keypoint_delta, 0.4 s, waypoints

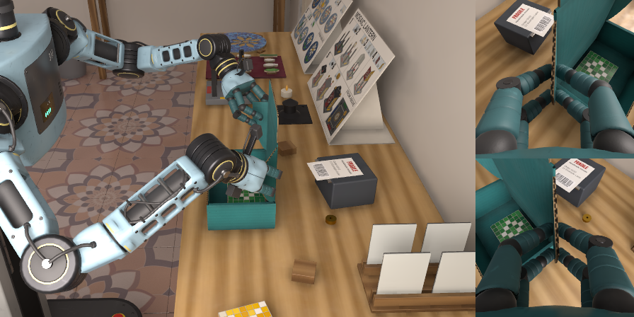R 55 619 901, 47 63 62, 80 -2 -60, 0, tips 19 -6 130, 19 6 131, -19 6 131, -19 -6 130. L 46 617 1172, 50 63 -59, -77 1 -64, 0, tips 19 6 130, 19 -6 130, -19 -7 131, -19 6 130. Base. Camera 766, 0 53 85, 100 1 0

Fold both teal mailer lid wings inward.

R464504534554494458544494449t500526483i500465472m500464472r500535472 L466505464552495545541495554t500476485i500536472m500536471r500465473 B500500500
